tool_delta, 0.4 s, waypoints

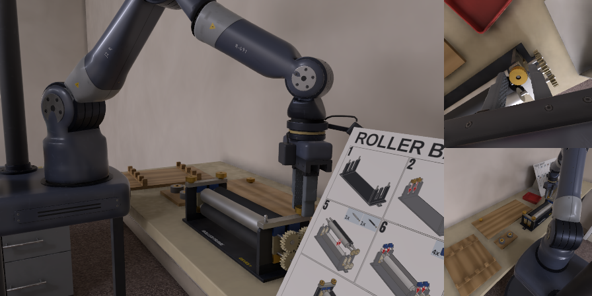R 145 222 686, -1 100 0, 20 0 -98, 34. Base. Camera 337, 0 17 99, 100 0 0

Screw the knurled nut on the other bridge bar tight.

R500500500501500550466 B500500500
